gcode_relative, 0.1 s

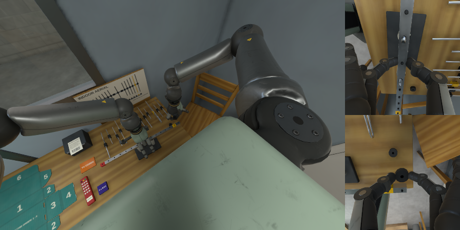R 418 -289 126, 0 -5 -100, 0 -100 5, 21, tips 0 -21 145, 23 90 138, 0 18 147, -23 90 139. L 396 -48 113, -5 -2 -100, 99 -9 -5, 9, tips 0 14 144, 23 -89 140, 0 -13 145, -23 -78 145. Base. Camera 110 -43 761, 43 -32 -84, -59 -81 0

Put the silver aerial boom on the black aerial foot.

T1 G91 G1 X0.0 Y0.0 Z0.0 A0.0 B0.0 C0.0 S6.1
T2 G91 G1 X0.0 Y0.0 Z0.0 A0.0 B0.0 C0.0 S0.0
T2 M100 (thumb) 0.0 15.0 6.0
T2 M100 (middle) 0.0 -22.0 11.0
